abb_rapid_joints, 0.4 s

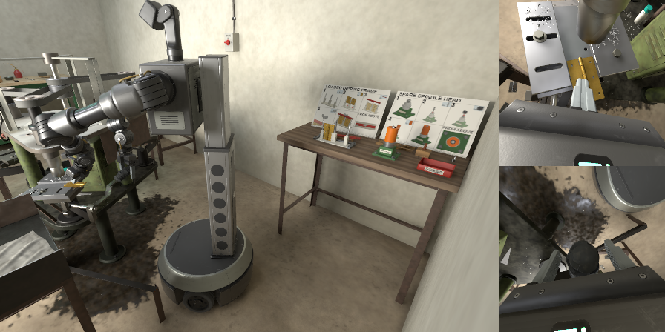R joints 76 12 -120 101 -52 -23 115, 422 -77 666, 7 12 -99, -86 51 0, 82. L joints 73 9 -119 76 -26 -40 -50, 639 43 686, 62 -17 -76, -26 -96 0, 0. Torso joints 686. Base. Camera -316 1129 1330, 5 -90 -44, -100 -5 0
T_ROB_R: MoveAbsJ [76.3,12.1,-120.3,100.9,-51.9,-22.6,115.2], vmax, fine, tool0;
T_ROB_R: g_MoveTo 81.6;
T_ROB_L: MoveAbsJ [72.9,9.1,-118.8,76.2,-25.7,-39.5,-49.9], vmax, fine, tool0;
T_ROB_L: g_MoveTo 0.0;
Set_torso [686.0];
Set_base [0.0,0.0,0.0];

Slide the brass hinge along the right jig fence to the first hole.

T_ROB_R: MoveAbsJ [73.7,11.6,-120.9,97.6,-49.8,-23.5,112.3], vmax, fine, tool0;
T_ROB_L: MoveAbsJ [71.0,8.1,-120.1,71.7,-22.5,-37.2,-52.1], vmax, fine, tool0;
T_ROB_L: g_MoveTo 0.4;
Set_base [0.3,0.0,0.0];
